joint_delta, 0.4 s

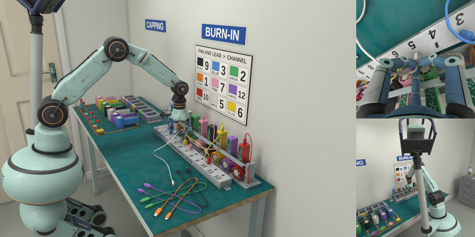R joints 11 33 87 -1 49 -39, 524 -114 69, -1 -5 -100, 87 49 -3, 4, tips 0 -6 134, 15 8 133, -6 4 134. Torso joints 208. Base. Camera -139 -1259 683, 46 81 -37, 87 -49 -1

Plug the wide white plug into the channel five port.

R498508503499490503496t500507496i493496497m509495494
